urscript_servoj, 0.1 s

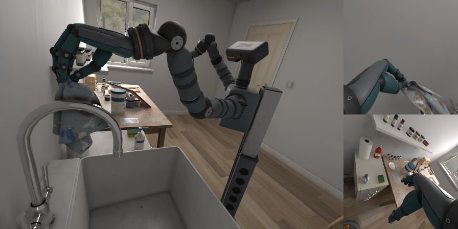R joints 136 17 -80 91 -82 102 -105, 382 7 1240, 0 0 -100, 100 0 0, 96, tips 15 -12 123, 21 106 124, 4 106 125, -13 107 122, -28 104 102. L joints 99 63 -2 47 19 -72 -19, 401 719 1272, 43 40 -81, -60 -54 -59, 0, tips 15 -37 125, 22 -48 125, 8 -48 124, -13 -47 122, -28 -49 109. Torso joints 709. Camera 104 928 1341, 30 -88 -37, -92 -37 14
servoj([2.3665, 0.3021, -1.3956, 1.5842, -1.4226, 1.7841, -1.8307]) # right
rq_move(0) # right
set_thumb([0.015, -0.012, 0.123]) # right
set_index([0.021, 0.106, 0.124]) # right
set_middle([0.004, 0.106, 0.125]) # right
set_ring([-0.013, 0.107, 0.122]) # right
set_little([-0.028, 0.104, 0.102]) # right
servoj([1.7218, 1.1051, -0.0323, 0.8172, 0.3300, -1.2480, -0.3234]) # left
rq_move(255) # left
set_thumb([0.015, -0.037, 0.125]) # left
set_index([0.022, -0.048, 0.125]) # left
set_middle([0.008, -0.048, 0.124]) # left
set_ring([-0.013, -0.047, 0.122]) # left
set_little([-0.028, -0.049, 0.109]) # left
set_torso([0.709])

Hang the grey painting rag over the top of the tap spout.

servoj([1.7430, 1.1410, -0.0213, 0.7604, 0.3506, -1.2164, -0.3851]) # left
set_thumb([0.020, -0.078, 0.103]) # left
set_index([0.018, -0.027, 0.114]) # left
set_middle([0.005, -0.038, 0.119]) # left
set_little([-0.027, -0.049, 0.109]) # left
